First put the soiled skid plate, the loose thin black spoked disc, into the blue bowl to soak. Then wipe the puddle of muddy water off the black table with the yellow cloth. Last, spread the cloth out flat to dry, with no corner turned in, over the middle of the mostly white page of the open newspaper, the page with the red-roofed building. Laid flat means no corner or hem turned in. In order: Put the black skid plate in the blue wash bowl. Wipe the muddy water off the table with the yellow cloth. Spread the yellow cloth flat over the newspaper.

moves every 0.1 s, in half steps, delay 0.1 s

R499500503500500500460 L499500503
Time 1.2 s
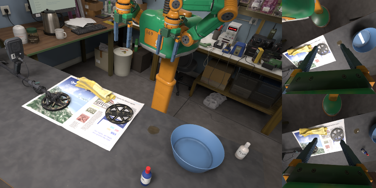C538 R486594464501600500571500429080e471542513 L538598448500600500570500429080e589537442

R496506505501500502460
R489516509501498504464
R479532516500494507500
R469550523502492511500
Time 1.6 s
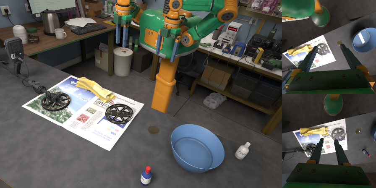C538 R484597465498600500572501430036e471543514 L538598448500600500570501429080e588537442

R457566529504490517500
R447578533503490519500
R446582534504488521500e477520515
R446584534504488521500
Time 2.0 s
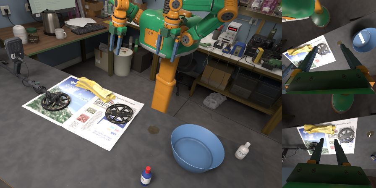C538 R476610470488599502575510435036e465547517 L538598448500600500571501429080e589537442

R446582534504488521500
R446582534504488521500
R444582535506488523500
R444582535506488523500
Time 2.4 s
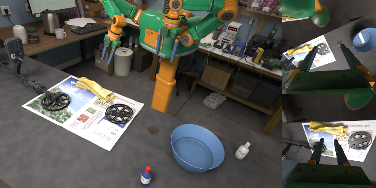C538 R462631478471596504579526444036e460553519 L538598448500600500571501429080e589537442

R449576532504488521500e479548497
R456566527504490517500e476558504
R466550520502492513500e479556509
R476534514502496511500e486546507 L502500503
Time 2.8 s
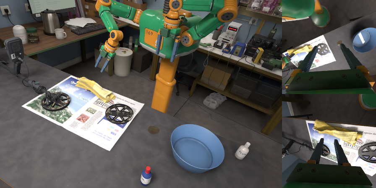C538 R452647485459591504579538453036e455563519 L537598448500600500571501429080e589537442

R487518509500498507500e492528506
Re498510501
hold
hold
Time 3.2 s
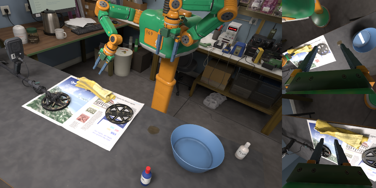C538 R450650486455589504578541454036e453569520 L538598448500600500571501429080e589537442

hold
L499500503500498500500
L497502502504494502500
L490504507510484508500
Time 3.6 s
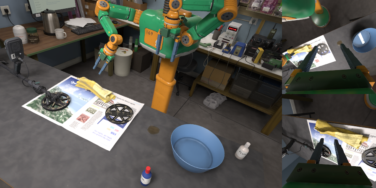C538 R450650486455589504578541454036e453569520 L538598448500600500571501429080e588537442

L482504509517472515500
R501500502 L475504509525460519500
L465504509532450522500e523524487
L455500508541440526500e526528488
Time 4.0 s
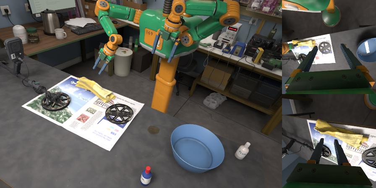C538 R450650486455589504578541454036e453569520 L532599450486598515585519450080e591540440

L448494505551430526500e531536485
L441490498563420526500e532546479
L433486487573412523500e532554479
L432482473584406521500
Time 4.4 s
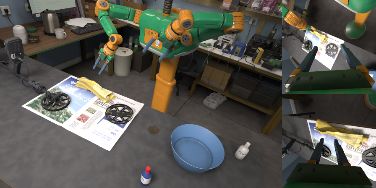C538 R450650486455589504578541454036e453569520 L520597450454581537589543515080e597548436

L432484459595404516500
L435490445609402512500
L440506432620402507500e521586484
L449528426631406502500e509596484
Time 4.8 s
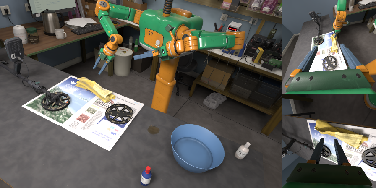C538 R450650486455589504579541454036e453569520 L506595439418543538545506589080e603563432

L455556429639412496500
L460590440646418489500
L466622463652424483500
L470646494658428477500
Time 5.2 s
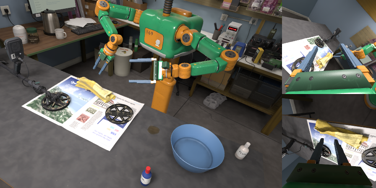C538 R450650486455589504578541454036e453569520 L497607425403520515495425566080e604584430

L474660515666430469500
L474648519673432467500
L475630524665434467500
L475618538655434462500
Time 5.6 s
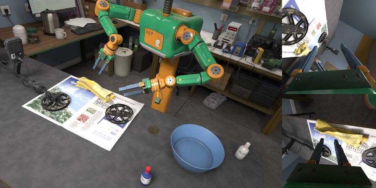C538 R450650486455589504578541454036e453569520 L489642425407536495477432430080e595602430

L473602557637438453500e420522481
L471576565607444448500e407508475
L476552562577448446500e405498479
L490536557556452446500e406488485
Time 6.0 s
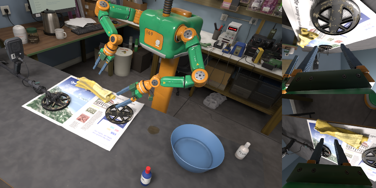C538 R450650486455589504578542454036e453569520 L483662437425566504512520403080e579609427

L505526547538454446500e410478490
L517518532523454448500e415472494
L527510518512454453500e424468498
L532504505501456458500e435468503
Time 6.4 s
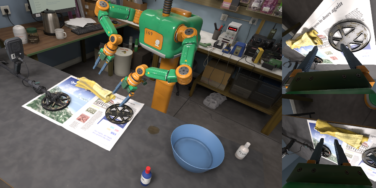C538 R449650486455589504578541454036e453569520 L483667445450587504549532419080e560605425

L532496493494462466500e441466505
L530490487488466472500e451466506
L528488484487470477500e459472508
L523486485486474483500e469478508
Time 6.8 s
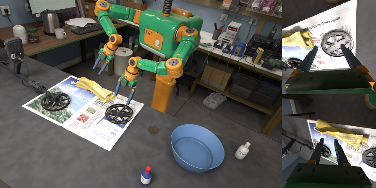C538 R449650486455589504578541454036e453569520 L489666445476597491577513438080e547598426

L519488485488480489500e477486508
L512492489491488494500e484490506
L507496496e491490501
L504498499499498498500e496496501
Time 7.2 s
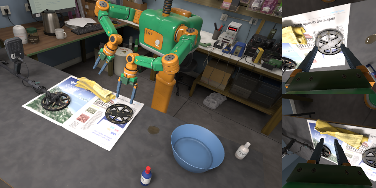C538 R449650486455589504578541454036e453569520 L493664442487597479586501450080e542594427

hold
hold
L501500502
hold
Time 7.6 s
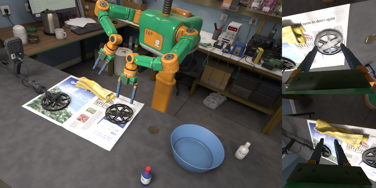C538 R449650486455589504578541454036e453569520 L493664441488597479587500451080e542594427

L501504502500500500460
L503514501500500500460
L503528501500500500460
L503542501501500502475
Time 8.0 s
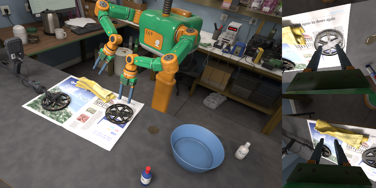C538 R449650486455589504578541454036e453569520 L493666441488597479587500451037e542594427

L503544501
L503534501
L503522501
hold
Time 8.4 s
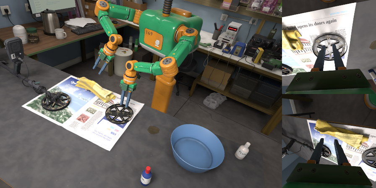C538 R449650486455589504578541454036e453569520 L493674441488597479587500451023e542599429

hold
hold
hold
hold
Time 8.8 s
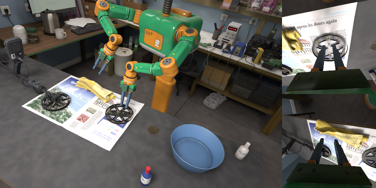C538 R449650486455589504578541454036e453569520 L493675441488597479587500451023e542600429

hold
hold
L504502502
L504506502
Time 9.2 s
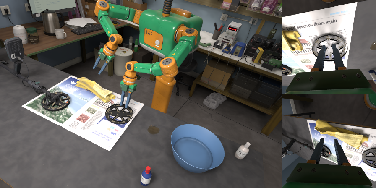C538 R449650486455589504578541454036e453569520 L493675441488597479587500451023e542600429

L504508502
L503508501
L503510501
L501510502
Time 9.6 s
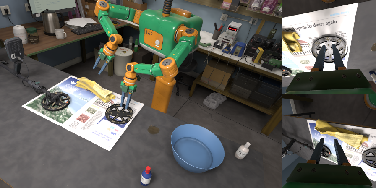C538 R449650486455589504578541454036e453569520 L494677441488597479587500451023e542601430

L501510502
L502510503
L504510502
L503508501
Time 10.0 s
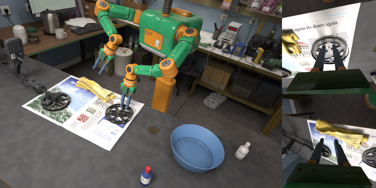C538 R449650486455589504578541454036e453569520 L494679442488597479587500451023e542602430

L502508499
L501510502
L501510502
L503500501
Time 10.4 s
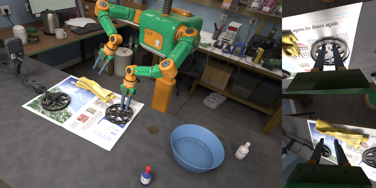C538 R450650486455589504578541454036e453569520 L494681442488597479587500451023e542603431

hold
hold
hold
hold
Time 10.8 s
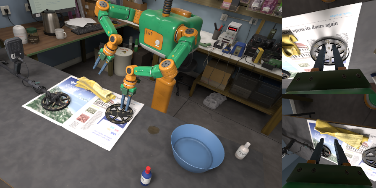C538 R449650486455589504578541454036e453569520 L494681442488597479587500451023e542603431

hold
hold
L501500502500500500490
L501500502500500500490
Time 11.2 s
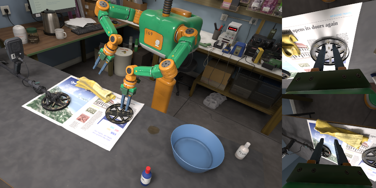C538 R449650486455589504578541454036e453569520 L494681442488597479587500451022e542603431

L503500501500500500493
L503500501500500500494
L503500501500500500494
L503500501500500500494
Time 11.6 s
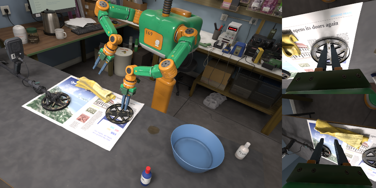C538 R449650486455589504578541454036e453569520 L493681442488597479587500451011e542603431

L503500501500500500495
hold
hold
hold
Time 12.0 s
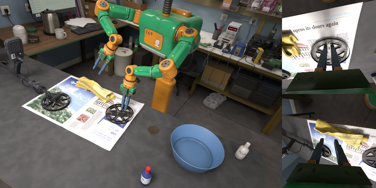C538 R449650486455589504578541454036e453569520 L494681442488597479587500451011e542603431

hold
hold
L504494499
L504486499
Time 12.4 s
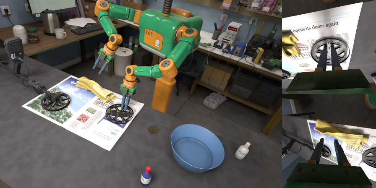C538 R449650486455589504578541454036e453569520 L494681442488597479587500451011e542603431

L507476500
L512470499
L518474498
L525482498
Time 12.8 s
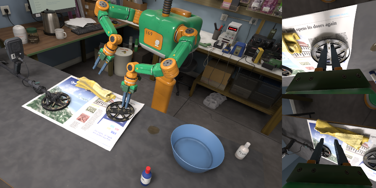C538 R449650486455589504579541454036e453569521 L494676442487597480587501450011e543601429

L531486496
L539490493
L543492493
L538494496
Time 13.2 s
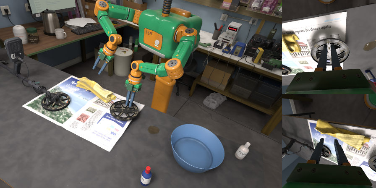C538 R449650486455589504579541454036e453569521 L500673441487597480587501450011e548599426

L528496498
L516496499
L507498500
L504500502
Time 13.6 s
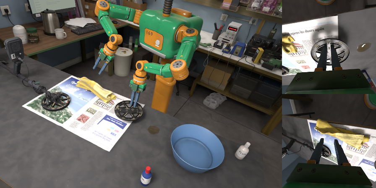C538 R450650486455589504578541454036e453569520 L506672440488597479587500451011e552598424

hold
hold
R504500499 L511492495500498500500
R508502497 L520484487500496500500
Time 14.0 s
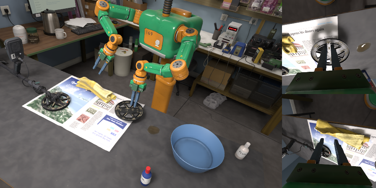C538 R449650486455589504578541454036e453569521 L506672440488597479587500451011e552598424

R513504494 L534472475500492500500
R516506492501500502500 L548462463498488501500e548464478
R521508491 L560452453499486498500e560458479
R524510489499500503500 L568446447499482498500
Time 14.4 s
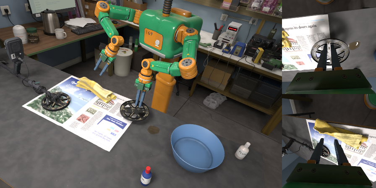C538 R451651485455589504578542454036e454570518 L513666435488597479589501455011e560594420

R523510487499502503500 L573450444499480498500
R523510487501502502500 L577460442499480498500
R521510488501500502500 L580472440499480498500
R522512490 L582482439499480498500
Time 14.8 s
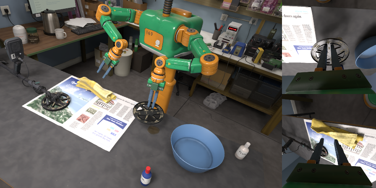C538 R457654481453588505577544454036e456573511 L530655421491597478595501469011e580586419

R522510490501500502500 L583492437498480497500
R522510490 L584496435498478497500
R521510488499500503500 L586498434499478498500
R521512488 L586500434497478499500
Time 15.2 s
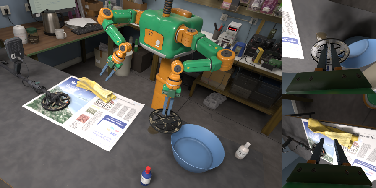C538 R461656479452587506576546454036e459575506 L548653407495597477599501484011e598582425

R521512488 L586500434496478498500
R522510490501500502500 L585500436498480497500
R521510488 L580504440498480497500
R521510488501500502500 L572510445499482498500
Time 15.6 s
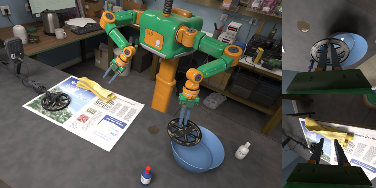C538 R465658476450586506575547454036e463578501 L564653394499597476600501497011e607580432

R522510490 L556522458497486499500
R522512490 L539536472496490498500
R519512489501500502500 L522550486
R519510489 L509558496499498498500
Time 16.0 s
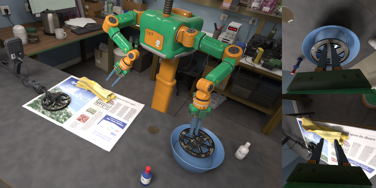C538 R470661473449586507575548455036e467582496 L576659385501597476600500508011e608580433

R522510490498500501500 L501556502
R522510490498502501500 L499550503
R519510492501502502500 L501540504
R517508493 L501530504
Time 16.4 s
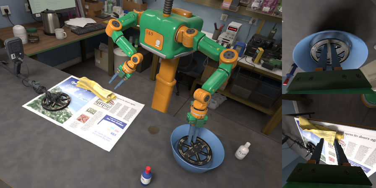C538 R475663470448585508573550454036e472585493 L577672384503597476600500509011e603583429

R512506497 L501518504
R506502498 L499510503
R503502501 L499504503
hold
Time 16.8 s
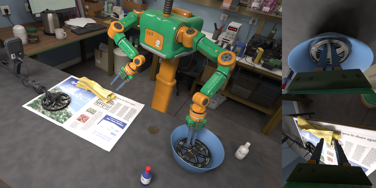C538 R478664468447585509573550454036e475586491 L577676384502597476600500509011e601585428

hold
hold
hold
hold
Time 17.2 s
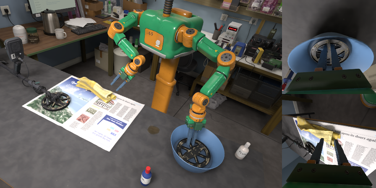C538 R478664468447585509573550454036e475587491 L577676384502597476600500509011e601585428

R499498506 L499498506
hold
R501500504
L499498503
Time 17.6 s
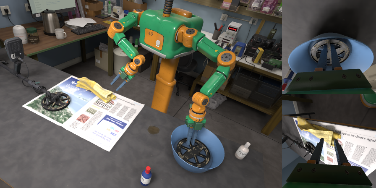C538 R478664469448585509573550454036e475586491 L577676384502597476600500509011e601585428

hold
R499500503 L499498503500500500513
R496506505
R494512506
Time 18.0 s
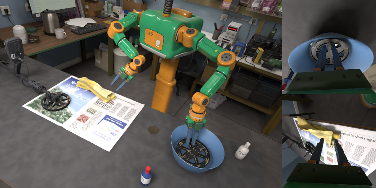C538 R478664469447585509573550454036e475587491 L577676384502597476600500509024e601585428

R492520506
R487526506 L499498503
R487528506 L499490503
R487526506 L499476503
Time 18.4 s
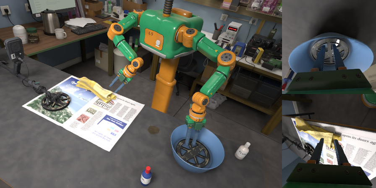C538 R475669469448585509573550454036e475589492 L577676384502597476600500509024e601585428

R487522506 L501448504
R490518507 L499424503
R489516505 L499414503
R491516504 L499414503
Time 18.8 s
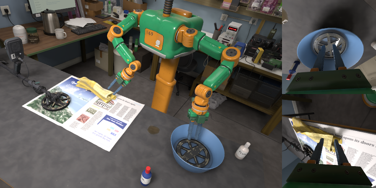C538 R473674470447585509573550454036e474592493 L577663384502597476600500509024e606582431

R492514503 L499430503
R492510503 L499450503
L499474503
L499490503
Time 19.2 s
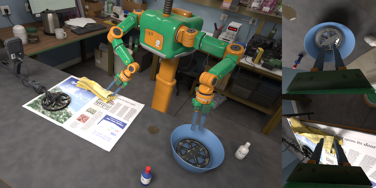C538 R471677470447585509573550454036e474594493 L577650384502597476600500508024e609579435

hold
hold
R501500504500500500464
hold
